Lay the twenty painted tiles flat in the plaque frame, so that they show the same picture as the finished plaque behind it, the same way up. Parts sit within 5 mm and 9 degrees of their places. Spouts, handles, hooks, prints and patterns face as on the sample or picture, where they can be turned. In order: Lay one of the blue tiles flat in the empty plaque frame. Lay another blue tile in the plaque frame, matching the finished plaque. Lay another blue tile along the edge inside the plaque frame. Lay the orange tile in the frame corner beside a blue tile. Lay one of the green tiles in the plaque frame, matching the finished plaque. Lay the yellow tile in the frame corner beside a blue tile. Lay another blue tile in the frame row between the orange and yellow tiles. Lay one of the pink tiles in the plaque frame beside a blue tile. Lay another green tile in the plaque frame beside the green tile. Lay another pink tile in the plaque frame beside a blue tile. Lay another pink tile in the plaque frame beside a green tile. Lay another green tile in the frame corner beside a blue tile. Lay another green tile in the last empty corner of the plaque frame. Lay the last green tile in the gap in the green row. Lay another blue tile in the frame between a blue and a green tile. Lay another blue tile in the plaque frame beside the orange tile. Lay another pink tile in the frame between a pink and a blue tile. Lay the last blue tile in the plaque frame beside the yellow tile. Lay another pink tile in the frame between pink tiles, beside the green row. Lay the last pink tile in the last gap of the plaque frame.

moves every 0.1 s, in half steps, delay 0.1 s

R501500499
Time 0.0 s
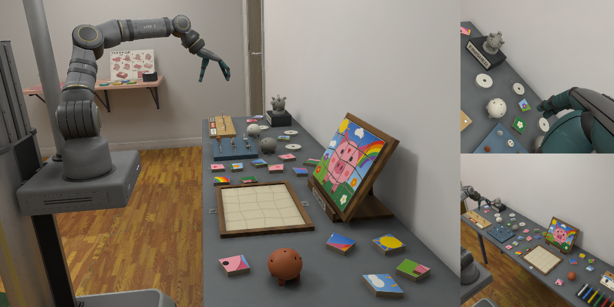C520 R483542581500600500600500509080t513490603i518589604m503590605e391504535

R501504499
R501514499e500516500
R500532497e500534500
R500550497e500550500
R500562497e499556501
R501562499e499556501
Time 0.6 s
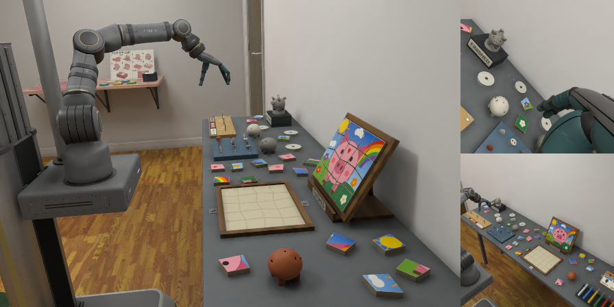C520 R483547582500600500600500509080t513490603i518589604m503590605e391509535

R501560499e499554501
R501554499e500552500
R503552497e500552500
R501550499e500552500
R501548499e500552500
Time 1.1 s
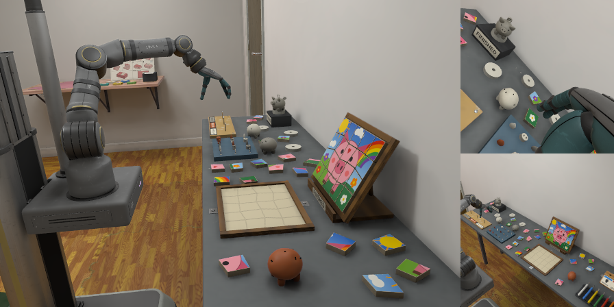C520 R483560582500600500600500509080t513490603i518589604m503590605e390520535

R500546497e500552500
R500538497e501552499
R500524497e503538497
R501510499
hold
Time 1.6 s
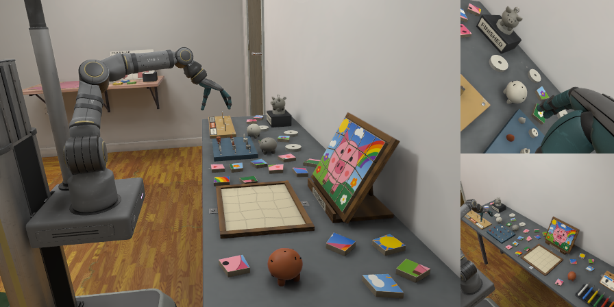C520 R483569582500600500600500509080t513490603i518589604m503590605e391531535

hold
hold
B503497500
B511489500
B522479500
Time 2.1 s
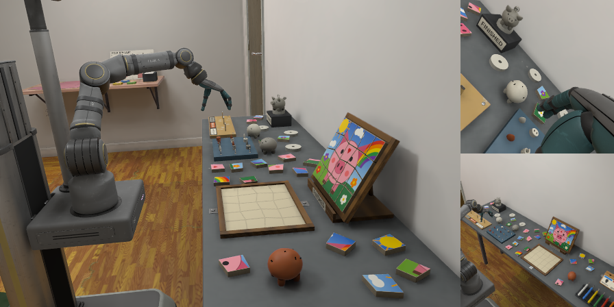C520 R483569581500600500600500509080t513490603i518589604m503590605e391531535

B533469500
B540461499
B545456499
B547454499
B547455500
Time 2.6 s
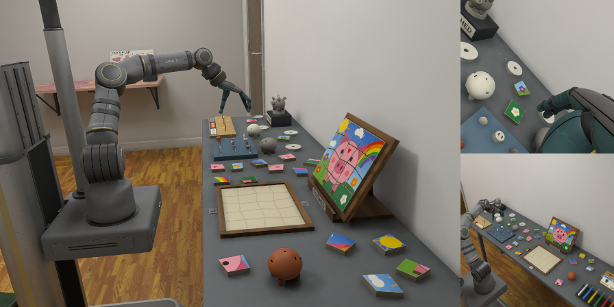C520 R503569565500600500600500509080t513490603i518589604m503590605e408531520

B544458500
B538464500
B529472499
B518482499
hold
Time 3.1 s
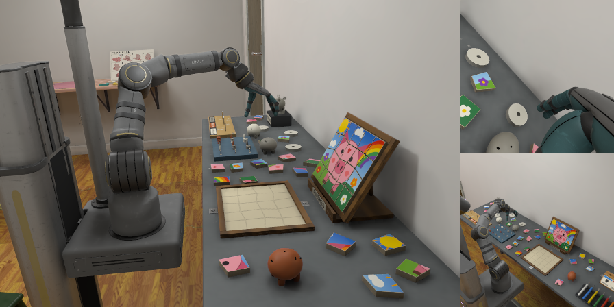C520 R524569548500600500600500508080t513490603i518589604m503590605e430532503

hold
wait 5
Ri501500500m501500500
Ri502500500
Rm502500500
hold
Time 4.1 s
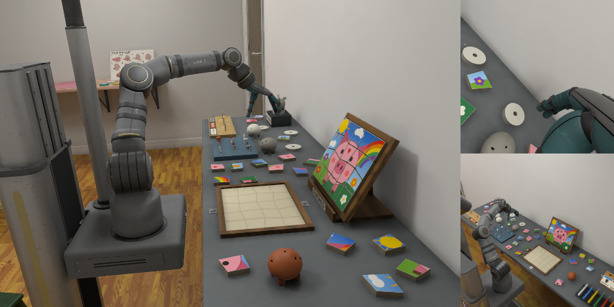C520 R524569548500600500600500508080t513490603i519589604m504590605e432531501

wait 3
R496488490500490500500t500503501i500496501m500497500
R491476481500478500500t500504501m500498500
R480472464500456500500t500513503i500491502m500493501
R472478449500440500500t500503501i500498501m500498500
R467488441500430500500t500499500i500501500
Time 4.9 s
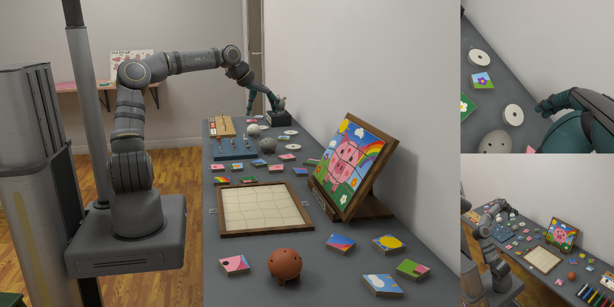C520 R523566545500600500598500519078t513494605i520584605m505587605e431528496

R466494439500428500500
R467502443499430501500e521462378
R468506445498434504500e506480421
R470506449498436504500
R465512445499432501500
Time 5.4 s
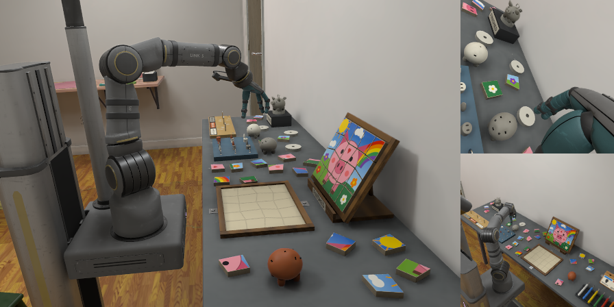C520 R516565533500600500576500565078t513494605i520583606m505586605e432517470

R464524438500424500500
R462552432501416499500
R462582429500412500500
R460604430500414500500
R462614432500416500500
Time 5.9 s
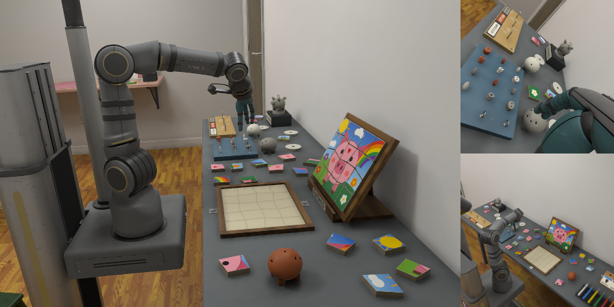C520 R507573521500600500530500595078t513493604i520583606m505586605e430516466

R468598445500430500500
R476574459500448500500
R485542475500470500500
R493518487
hold
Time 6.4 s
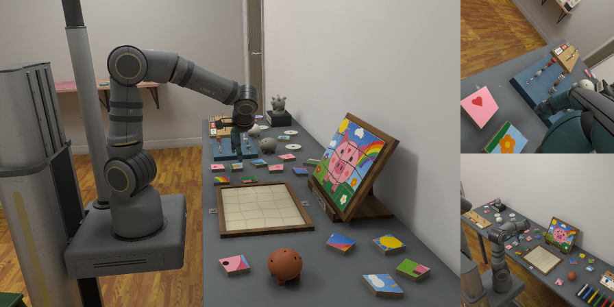C520 R501592510500600500483500599078t513493604i520583606m505586605e439516462

hold
hold
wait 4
R500512500500498500500
R497526500
R496534501
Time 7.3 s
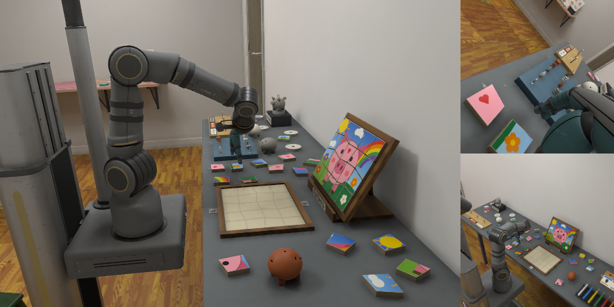C520 R501593510500600500481500598078t513493604i520583606m505586605e440516461

R497530500
R499520499
hold
R501502499
hold
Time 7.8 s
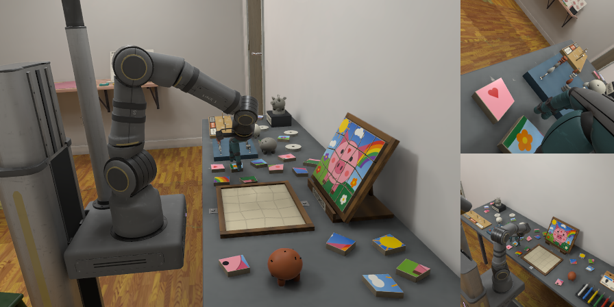C520 R500599510500600500481500598078t513493604i520583606m505586605e443516461

hold
R501500499
R500502500
R500504500
R500506500
R501506499
R501506499
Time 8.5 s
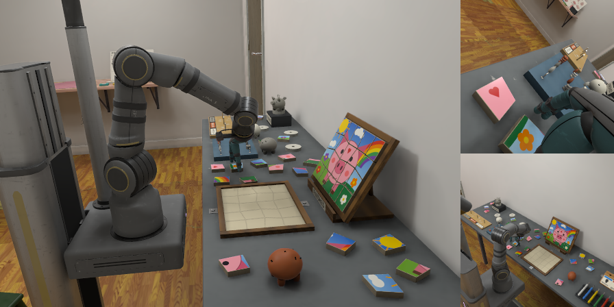C520 R500599510500600500481500598078t513493604i520583606m505586605e443517460

R501504499
R501504499
R500506500
R500506500
R500506500
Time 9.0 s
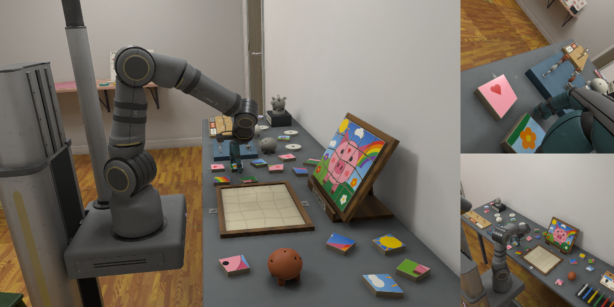C520 R500601510500600500481500598078t513493604i520583606m505586605e444517460

R501504499
R501506499
R501506499
R501500499i500503499m500499500
hold
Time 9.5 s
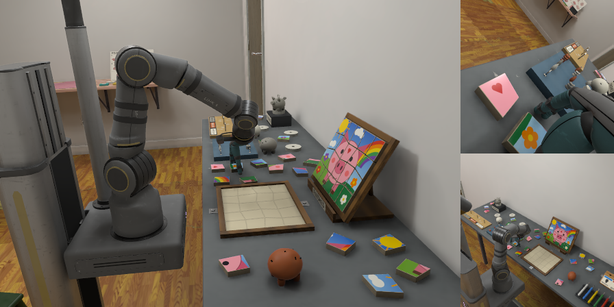C520 R500601510500600501481499598078t513493604i520583606m506586605e444517460

Ri501504498
Ri501504498
Ri500502499
hold
Rt500501500i500503499m500498501
R499496499t500505500i500498499m500494500
R499494499497500500500i500493499
R497494500t500504500
Rt500504500i500498499m500495500
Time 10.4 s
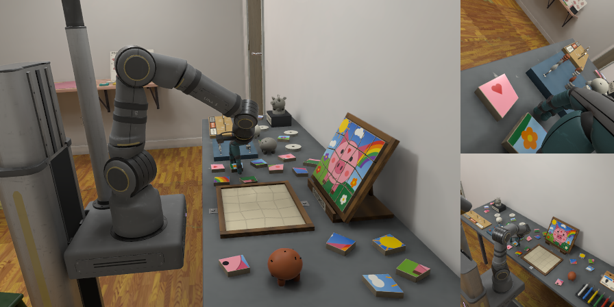C520 R500601510500600500481500598070t513497605i520580606m506581605e444517460

R500498500t500502500m500498500
Rt500511500i500497500m500494500
Rt500502500i500499500m500498500
Rt500507500i500495500m500495500
Rt500501500
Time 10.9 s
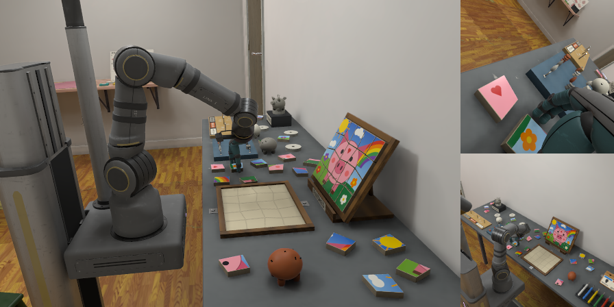C520 R500601510500600499481501598057t513505605i519575605m505575605e443517460

Rt500503500i501495500m500495500
Rt500503500i501495500m500495500
Ri500494500m500495500
Rt500503500i500495500m500495500
Rt500503500i500495500m500495500
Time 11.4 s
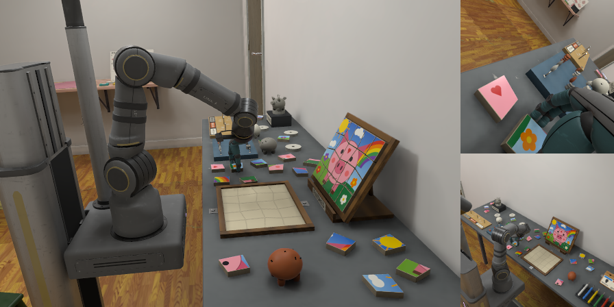C520 R500601510500600499481501598048t513508605i520569605m505569605e443517460

Rt500504500i500495500m500495500
Rt500499500i499500500m500500501
Rt500504500i500499500m500499500
Rt500509499i500498500m500497499
Rt501512499i500495500m500495499
hold
R501490499t501512498i499493499m500493498
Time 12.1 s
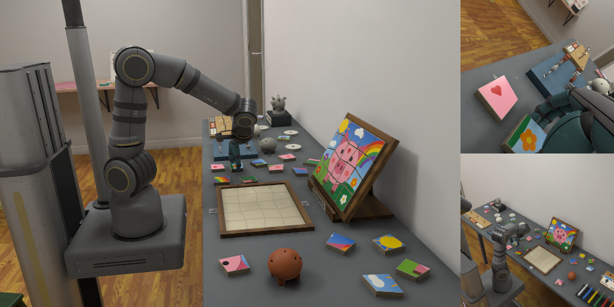C520 R500601510500600499481501598042t513511605i520566605m506566605e443517460

R501480499
R500464492
R502454482
R506458454
R512472424501502501500
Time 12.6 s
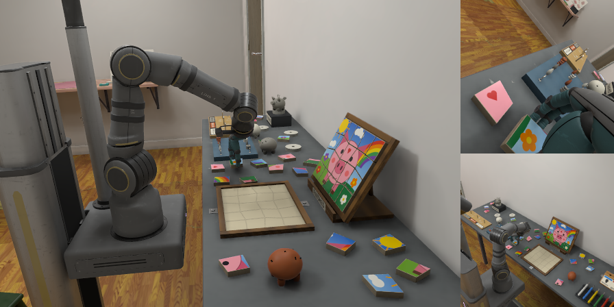C520 R500596509500600499481501598041t513510604i520564605m506565605e440516461

R514488394
R515496377500504500500
R515500369499504501500
R515500366499504501500
R518500366499504501500
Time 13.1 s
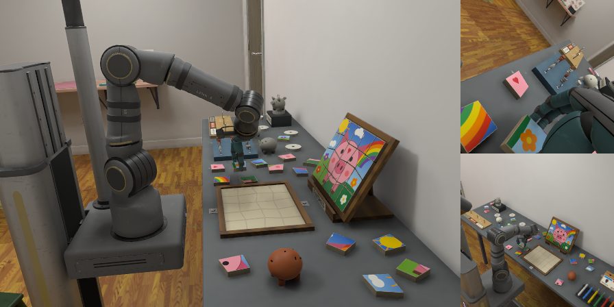C520 R502592488500600500483500598041t513510604i520564605m506565605e437516461

R518500366500504500500
R518500366500504500500
R517500365500504500500
R517500365497504500500
R517500365497504500500
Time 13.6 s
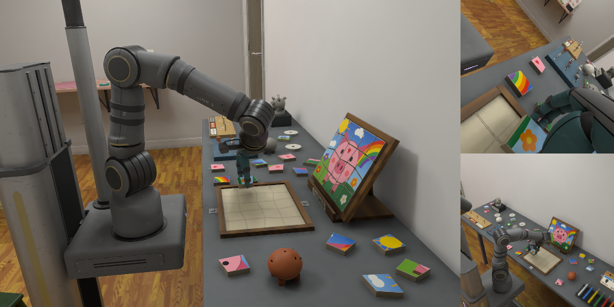C520 R505592460500600500486500599041t513510604i520564605m506565605e443517455

R517500368497504500500
R515500369499504501500
R515500386500504500500
R512502407
R508508441
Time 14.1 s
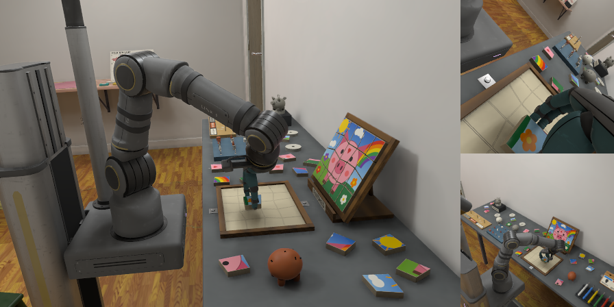C520 R508592432500600500489500599041t513510604i520564605m506565605e451520444

R504516469
R502516487
hold
hold
hold
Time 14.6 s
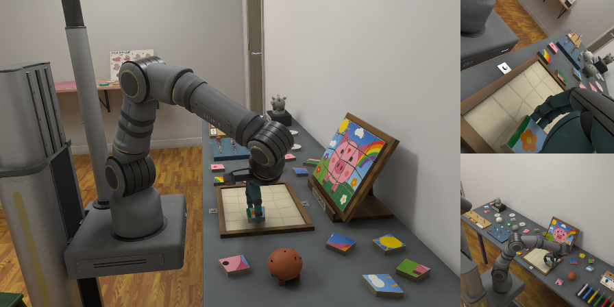C520 R509595424500600500489500599041t513510604i520564605m506565605e454522439

R498502504499502501500
R497504506
R498508504500502500500
R500512503
R500514500
R500514500
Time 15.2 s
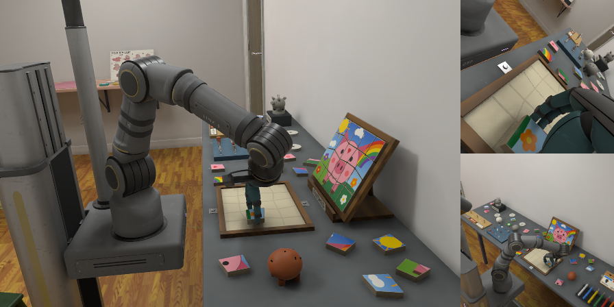C520 R509596424500600500490500600041t513510604i520564605m506565605e454522440

R500510500
hold
hold
hold
R501502499t500509499i500496499m499496499
Rt500503500i500498500m500498500
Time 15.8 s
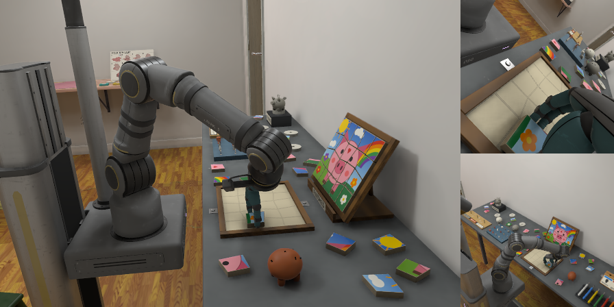C520 R509598424500600500490500600041t513510604i520564605m506565605e454522439

Rt500499500i500501500m500501500
R500498500t500499500i500501500
R500494500t500498500i500502500m500502500
R500488500t500498500i500503500m500503500
R503480500t500495500i500507500m500506500
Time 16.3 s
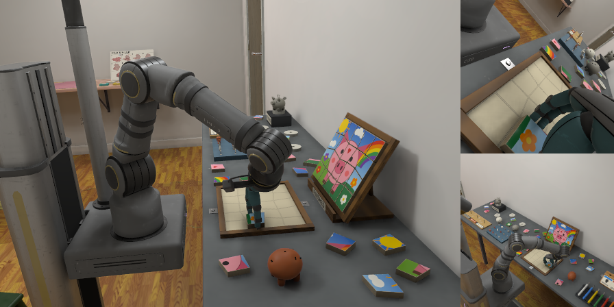C520 R509598424500600500490500600045t513508604i520566605m506566605e454522439

R506472497500502500500t500494500i500509500m500509500
R522470488500514500500t500496500m500507500
R545476475500528500500
R577486456500548500500e526524463
R603494443500564500500
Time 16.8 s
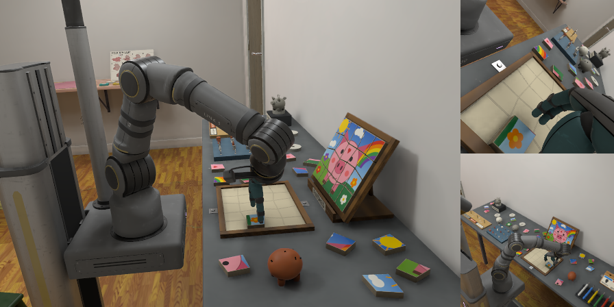C520 R512593423500600499497501600060t513503604i520575605m506575605e454523439

R620498433500576500500
R626500430500580500500
R626500430499580499500
R619500434499574499500
R596500447499560499500
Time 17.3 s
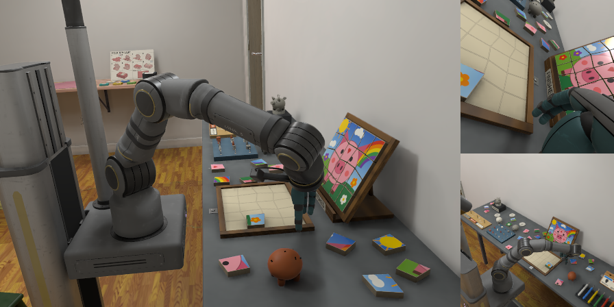C520 R535592409498600500547501588060t513503604i520576605m506576605e464532429

R569500463500544497500
R539500480
hold
R504500496499504499500
hold
